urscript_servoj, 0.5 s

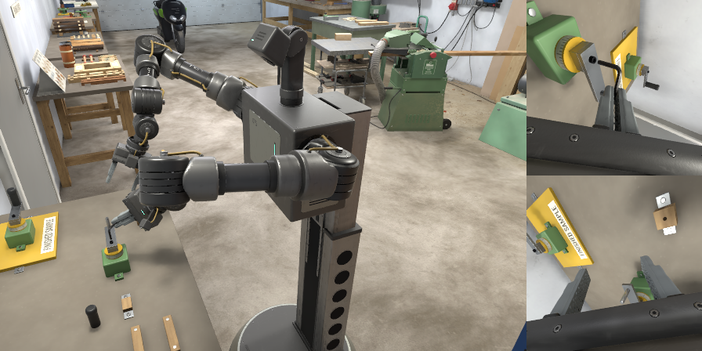R joints 121 36 -123 130 -63 -19 99, 526 -250 174, 50 1 -87, -85 18 -49, 70. L joints 99 -2 -113 110 -55 -59 72, 559 -85 141, 78 -39 -49, 39 -31 86, 4. Torso joints 763. Base. Camera 524 908 807, -34 -80 -50, -92 40 0
servoj([2.1203, 0.6314, -2.1383, 2.2621, -1.1028, -0.3232, 1.7225]) # right
rq_move(93) # right
servoj([1.7318, -0.0370, -1.9696, 1.9208, -0.9602, -1.0277, 1.2636]) # left
rq_move(245) # left
set_torso([0.763])
set_base([0.000, 0.000, 0.0000])

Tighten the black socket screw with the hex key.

servoj([2.1205, 0.6305, -2.1382, 2.2623, -1.1031, -0.3230, 1.7236]) # right
servoj([1.7004, -0.0958, -1.9398, 1.8719, -1.1438, -1.0399, 1.4395]) # left
rq_move(255) # left
set_base([0.000, 0.000, 0.0001])
